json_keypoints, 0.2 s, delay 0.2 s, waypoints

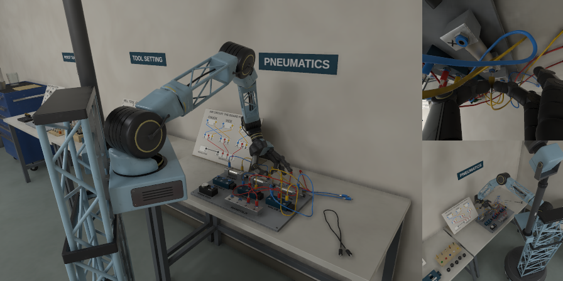R 646 341 81, 5 -65 -76, 100 8 0, 4, tips 0 -16 159, 30 93 176, 0 11 162, -30 94 177. Camera 58 -880 795, 23 90 -37, 96 -27 -6
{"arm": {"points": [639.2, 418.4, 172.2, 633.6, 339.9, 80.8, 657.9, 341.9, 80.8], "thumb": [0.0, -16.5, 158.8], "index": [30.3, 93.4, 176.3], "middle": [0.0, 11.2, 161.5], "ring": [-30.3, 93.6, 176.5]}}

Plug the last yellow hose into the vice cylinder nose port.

{"arm": {"points": [639.1, 420.2, 165.0, 635.8, 341.9, 73.6, 655.7, 343.6, 73.6], "thumb": [0.0, -6.9, 153.2], "index": [30.3, 94.4, 176.3], "middle": [0.0, -5.7, 151.1], "ring": [-30.3, 93.9, 176.4]}}
